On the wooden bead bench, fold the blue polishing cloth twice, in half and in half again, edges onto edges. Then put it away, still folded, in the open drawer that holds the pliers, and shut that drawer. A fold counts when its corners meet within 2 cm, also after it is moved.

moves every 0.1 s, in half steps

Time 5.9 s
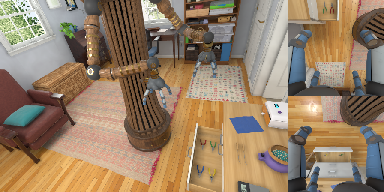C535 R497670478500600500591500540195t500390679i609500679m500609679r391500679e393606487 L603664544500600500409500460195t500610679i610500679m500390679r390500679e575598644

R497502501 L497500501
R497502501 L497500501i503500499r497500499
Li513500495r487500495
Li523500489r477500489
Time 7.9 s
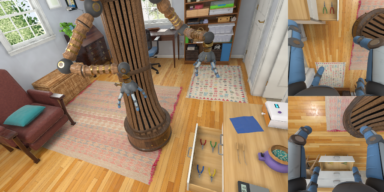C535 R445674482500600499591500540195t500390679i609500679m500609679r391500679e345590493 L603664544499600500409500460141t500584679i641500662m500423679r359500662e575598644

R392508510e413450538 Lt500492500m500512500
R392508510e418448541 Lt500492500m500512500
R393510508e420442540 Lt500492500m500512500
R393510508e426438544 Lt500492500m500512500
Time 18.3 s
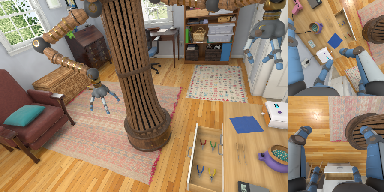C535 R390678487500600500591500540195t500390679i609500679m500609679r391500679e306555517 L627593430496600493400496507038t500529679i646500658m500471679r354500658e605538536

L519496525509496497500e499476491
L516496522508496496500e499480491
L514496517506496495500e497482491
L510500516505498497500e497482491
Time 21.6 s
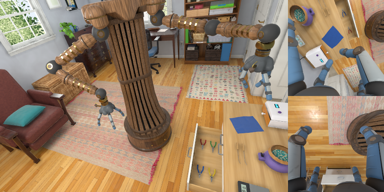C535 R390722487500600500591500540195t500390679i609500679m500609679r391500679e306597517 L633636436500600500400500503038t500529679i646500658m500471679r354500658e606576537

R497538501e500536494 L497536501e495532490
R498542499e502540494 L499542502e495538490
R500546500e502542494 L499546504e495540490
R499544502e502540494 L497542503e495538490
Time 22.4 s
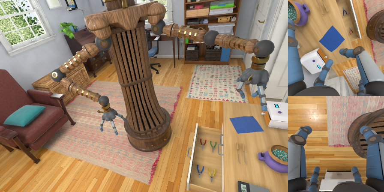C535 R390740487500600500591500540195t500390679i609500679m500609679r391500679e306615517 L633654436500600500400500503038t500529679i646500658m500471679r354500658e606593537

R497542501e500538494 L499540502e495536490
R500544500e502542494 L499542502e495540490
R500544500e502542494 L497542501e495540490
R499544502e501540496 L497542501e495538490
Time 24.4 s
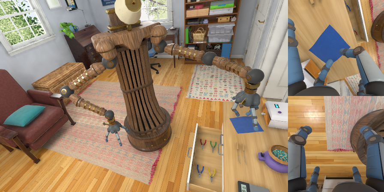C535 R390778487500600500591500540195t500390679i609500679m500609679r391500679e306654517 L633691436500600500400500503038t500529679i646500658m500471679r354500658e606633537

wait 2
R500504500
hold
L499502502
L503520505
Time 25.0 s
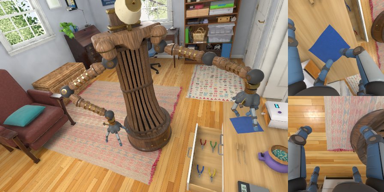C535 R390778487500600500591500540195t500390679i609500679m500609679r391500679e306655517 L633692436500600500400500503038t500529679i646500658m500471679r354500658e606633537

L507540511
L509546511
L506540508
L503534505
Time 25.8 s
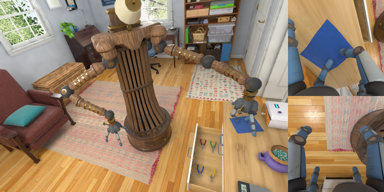C535 R390778487500600500591500540195t500390679i609500679m500609679r391500679e306655517 L635706438500600501400500503038t500529679i646500658m500471679r354500658e605641538

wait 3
L499502502
L499504502
hold
L499506504
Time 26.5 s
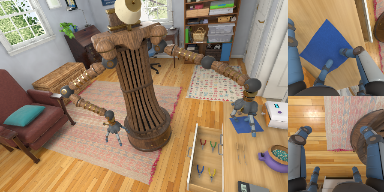C535 R390778487500600500591500540195t500390679i609500679m500609679r391500679e306655517 L635707438500600500400500503038t500529679i646500658m500471679r354500658e605641538

L498506518500504500500
L499506535500508500500
L499506544500510500500
L498506546500510500500
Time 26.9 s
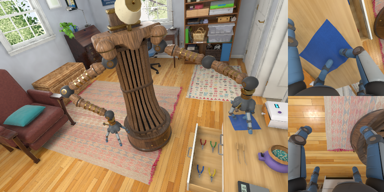C535 R390778487500600500591500540195t500390679i609500679m500609679r391500679e306655517 L635707444500600500400500509037t500528679i646500658m500472679r354500658e609644545

L498506546500510500500t500501500
L498506546500510500500
L499508544500510500500
L499508544502508501500
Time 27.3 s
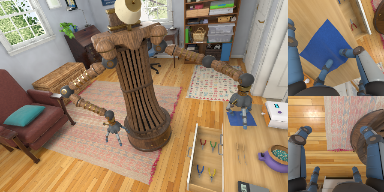C535 R390778487500600500591500540195t500390679i609500679m500609679r391500679e306655517 L635707454501600499401501516036t500527678i646500658m501472678r354500658e613648555

L498506546502508501500t500502501
L498506546502510501500m499498501
L498508546501510503500
L498508546499510502500t500503501
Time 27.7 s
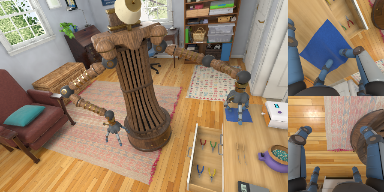C535 R390778487500600500591500540195t500390679i609500679m500609679r391500679e306655517 L635707463500600499403500523036t500528678i646500658m501472678r354500658e615652564

L498506546500510500500m498498501
L497508543502510501500t500503502
L497508543502510501500m498498501
L498508546502510501500t500503502
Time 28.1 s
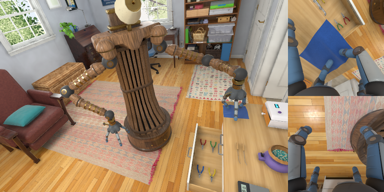C535 R390778487500600500591500540195t500390679i609500679m500609679r391500679e306655517 L635707472501600499405501531036t500527678i646500658m499472679r354500658e617655573

L498508546502510501500
L497508543502508501500t500504502
L497508529502506501500m500498501
L498508512t500504502
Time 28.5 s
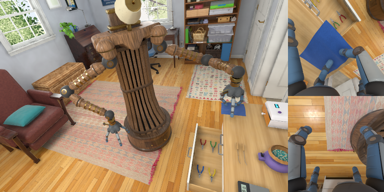C535 R390778487500600500591500540195t500390679i609500679m500609679r391500679e306655517 L635707479500600499407500536037t500528679i646500658m499471679r354500658e618657581

Lt500504502
hold
L499498502500500500500t500504502
L497484503497500495500e508480507
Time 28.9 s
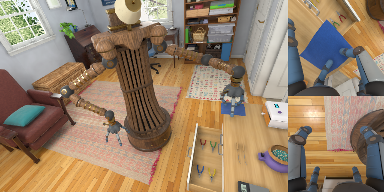C535 R390778487500600500591500540195t500390679i609500679m500609679r391500679e306655517 L635707479500600499407501536041t500531680i646500658m499470679r354500658e618656580

L492470504493500489500t500502500m501500500e517462518
L480470502489500482500t500498499m501501500e514474528
L466480502486500477500e505500531
L453490502483502474500t500497499e498516533
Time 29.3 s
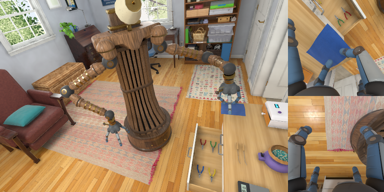C535 R390778487500600500592500540195t500390679i609500679m500609679r391500679e306655517 L630701479516598490408518535040t500530680i646500658m500471679r354500658e620653587

L448496500480502471500m500501499e496520534
L445504502480502471500
L449506503480504469500
L458510506480504469500
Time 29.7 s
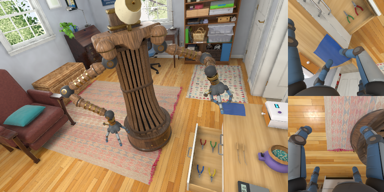C535 R390778487500600500591500540195t500390679i609500679m500609679r391500679e306655517 L620701479538589475417545532037t500529679i646500658m500472678r354500658e619658595

L468516507482504469500
L476520509482504469500e492520527
L478524510480504469500
L482526509482504469500e479540527
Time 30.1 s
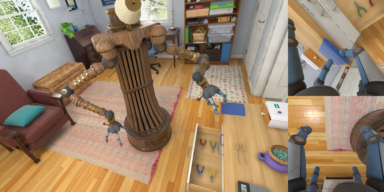C535 R390778487500600500591500540195t500390679i609500679m500609679r391500679e306655517 L615705480557573462431568526037t500529679i646500658m500472678r354500658e616664602

L487528507484504470500e478540524
L497530503486504472500
L506530500488504477500
L516520495493502487500
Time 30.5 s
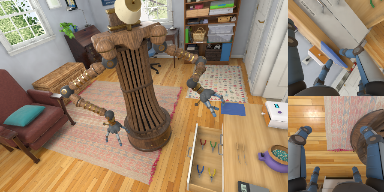C535 R390778487500600500591500540195t500390679i609500679m500609679r391500679e306655517 L616711480568557454445581521037t500529679i646500658m500472678r354500658e612671607

L521508492
L526500491
L525500493
L514500496
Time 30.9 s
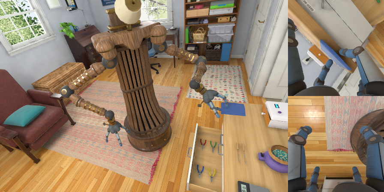C535 R390778487500600500591500540195t500390679i609500679m500609679r391500679e306655517 L621711478568557454446582520037t500529679i646500658m500472678r354500658e612671607

L504500499
hold
hold
L497498503t500497500m500501501e506492495
L495498503t500495500m500504501
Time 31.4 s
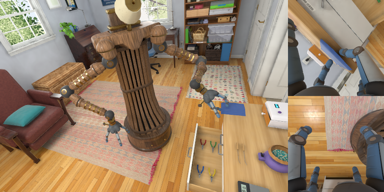C535 R390778487500600500591500540195t500390679i609500679m500609679r391500679e306655517 L622711478568557453446582520037t500528679i646500658m500472679r354500658e613670607

L493498502t500495500m500505500
L493496502t500495500m500506500
L495496503t500495500m500506500
L495498503t500495500m500506500
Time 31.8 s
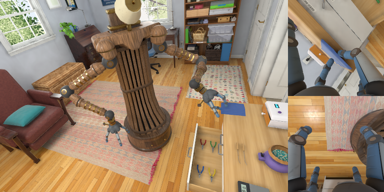C535 R390778487500600500591500540195t500390679i609500679m500609679r391500679e306655517 L620710478568557453446582520024t500521679i646500658m500478680r354500658e613670607

L495498503t500494500m500506500
L493496502t500494499m500507499
L493496502t500494499m500507499
L493498502t500495500m500506499
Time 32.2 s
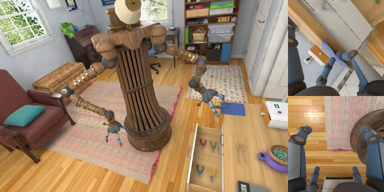C535 R390778487500600500591500540195t500390679i609500679m500609679r391500679e306655517 L619710478568557453446582520009t500514679i646500658m500485679r354500658e613670607

L495498503501500498500t500496501m500505500
L497496503500500500500t500496500m500505500
L504488499504500514500t500494500m500505500
L511480497511500526500t500494499m500507501
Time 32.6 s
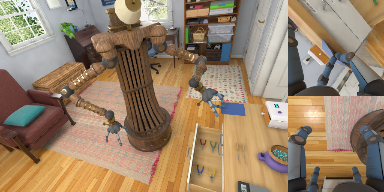C535 R390778487500600500591500540195t500390679i609500679m500609679r391500679e306655517 L619708478566560454443579522000t500509680i646500658m500490680r354500658e613669607

L516478495513500531500t500493500m500507501e519466487
L519478493513500533500t500493499m500509498e518464483
L523478493513500533500t500489494i498500502m500514494r502500502e516468482
L530482491511500533500t500486492i494500505m500513493r506500505e515470479
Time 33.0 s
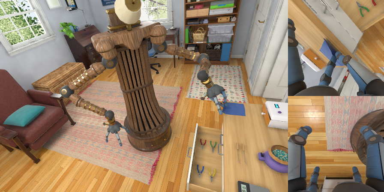C535 R390778487500600500591500540195t500390679i609500679m500609679r391500679e306655517 L623704477548579462425560529000t500510683i646500658m500492683r354500658e617663604

L528486490511500533500t500486492i492500506m500515492r508500506
L528488490513500533500i492500506m500516492r508500506
L530490491513500533500t500486493i492500506m500513493r508500506
L533494489511500531500i492500505r508500505
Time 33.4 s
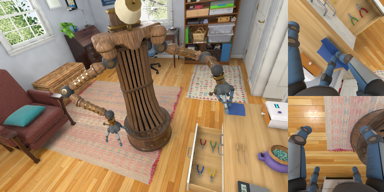C535 R390778487500600500591500540195t500390679i609500679m500609679r391500679e306655517 L629702475526592470413536534000t500511683i636500665m500494682r364500665e619657598

L535496488511498531500i492500505r508500505
L536498486513498533500i492500505r508500505
L538500487513500533500i493500504r507500504
L538504487511500531500i493500504r507500504e505468443
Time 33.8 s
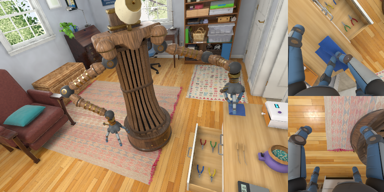C535 R390778487500600500591500540195t500390679i609500679m500609679r391500679e306655517 L635702472505597478407512535000t500510683i627500671m500493682r373500671e620653588

L540506485511500531500i493500504r507500504
L545506485511500531500
L540508485511498526500t500486493i496500502m500515493r504500502
L538510487510498522500t500485492i497500502m500517492r503500502
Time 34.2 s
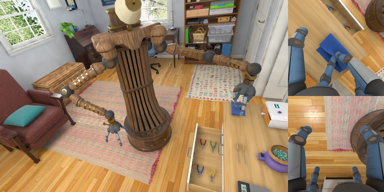C535 R390778487500600500591500540195t500390679i609500679m500609679r391500679e306655517 L645703469477597488408483535000t500510683i620500675m500493683r380500675e620646573

L535510488509500519500t500484491i497500502m500519490r503500501
L532510491507500517500t500484491i497500501m500517491r503500501
L518504495503498509500t500482491m500519490
L504502499t500481490m500521489
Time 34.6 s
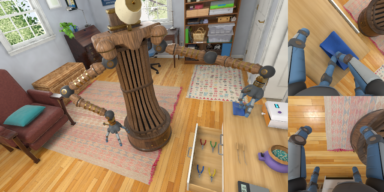C535 R390778487500600500591500540195t500390679i609500679m500609679r391500679e306655517 L651705466464593493411468533000t500511683i616500677m500494682r384500677e616641557

Lt500484492i499500500m500516492r501500501
Lt500486493i501500500m500513494r500500501
Lr499500500
Li502500499r498500499
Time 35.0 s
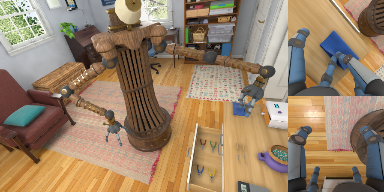C535 R390778487500600500591500540195t500390679i609500679m500609679r391500679e306655517 L651705466465593492411469533000t500511683i617500677m500494682r384500677e616641558

Lt500491494i506500497m500507496r493500496
Lt500505497i518500490m500493499r483500490
Lt500515496i521500487m500480498r479500487
Lt500517497i520500486m500478497
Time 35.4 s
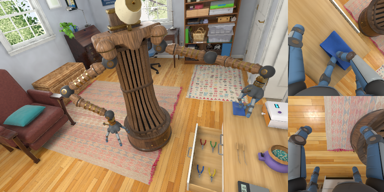C535 R390778487500600500591500540195t500390679i609500679m500609679r391500679e306655517 L651705466465593492411469533006t500516680i632500668m500491680r369500668e616641558

Li513500490m500478498r487500490
Li508500494m500489500r491500493
Lt500501499i504500497
hold
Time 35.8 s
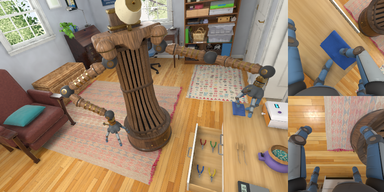C535 R390778487500600500591500540195t500390679i609500679m500609679r391500679e306655517 L651705466465593492411469533038t500529678i646500658m500471679r354500658e616641558

hold
hold
Lt500500501
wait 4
L497498501
L499488502499502496500
L500474500499500491500
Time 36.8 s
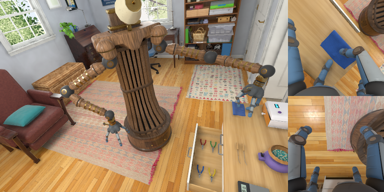C535 R390778487500600500591500540195t500390679i609500679m500609679r391500679e306655517 L652703466467594492410471534038t500529679i646500658m500471679r354500658e616640558

L496470499499490489500
L492476500504480489500
L489484501507472490500e507494517
L488486498507468492500e507492513
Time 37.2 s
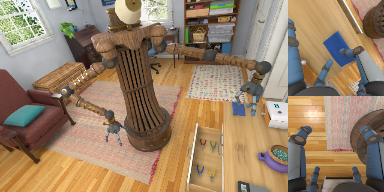C535 R390778487500600500591500540195t500390679i609500679m500609679r391500679e306655517 L651698466477597491404478517038t500529679i646500658m500471679r354500658e619640564

L488488498507466492500e505494510
L488488498509466492500
L487488500509466492500
L488488498509466490500
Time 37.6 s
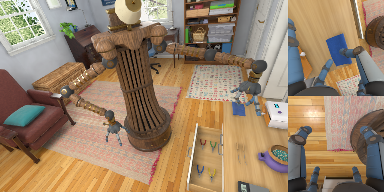C535 R390778487500600500591500540195t500390679i609500679m500609679r391500679e306655517 L649696465486599492402485489038t500529679i646500658m500471679r354500658e620639567

L486488498509466490500
L486486498507466490500
L486486498507466490500
L488488498509466492500e498484485
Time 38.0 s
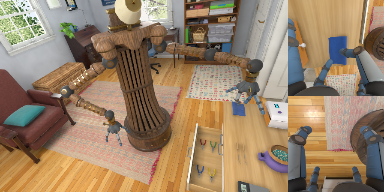C535 R390778487500600500591500540195t500390679i609500679m500609679r391500679e306655517 L646693465495600496408494462038t500529679i646500658m500471679r354500658e620639567

L488488498509466492500e497484482
L488488498509466490500e496486480
L490492499506478494500e497488484
hold
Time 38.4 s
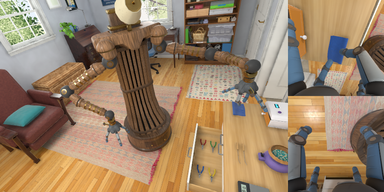C535 R390778487500600500591500540195t500390679i609500679m500609679r391500679e306655517 L645691464500600501417501444038t500529679i646500658m500471679r354500658e620636564

hold
L497500501500500500500
hold
L497502501
L499520504
L500544508497502501500
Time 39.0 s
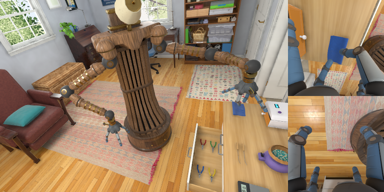C535 R390778487500600500591500540195t500390679i609500679m500609679r391500679e306655517 L645693465500600501417501444038t500529679i646500658m500471679r354500658e620637564

L499550510
L500544508
L498536506
L497530503
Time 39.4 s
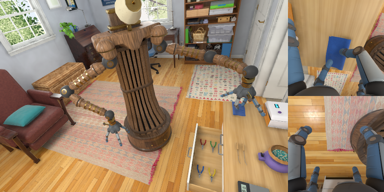C535 R390778487500600500591500540195t500390679i609500679m500609679r391500679e306655517 L645702466500600500417500444038t500529679i646500658m500471679r354500658e619643566

L497526501e496506499
L499526502e497504495
L499516502e497504497
L497506501e499498497
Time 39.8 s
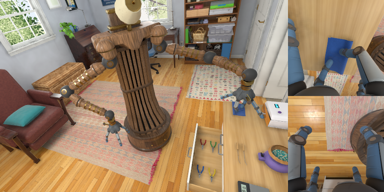C535 R390778487500600500591500540195t500390679i609500679m500609679r391500679e306655517 L645707466500600500417500444037t500528679i646500658m500472679r354500658e618645567

Le498500493
L497506501500502500500
L495506503500512500500
L490506505500526500500t500501500m499499500
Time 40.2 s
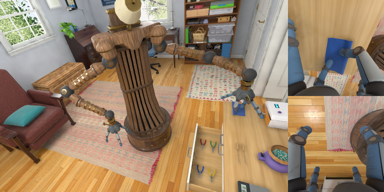C535 R390778487500600500591500540195t500390679i609500679m500609679r391500679e306655517 L645707466500600500415500448037t500528679i646500658m500472679r354500658e618645567

L487506507500534500500
L486506506500536500500m499499501
L486504506500536500500t500502501e503492503
L487504507500536500500e503492503
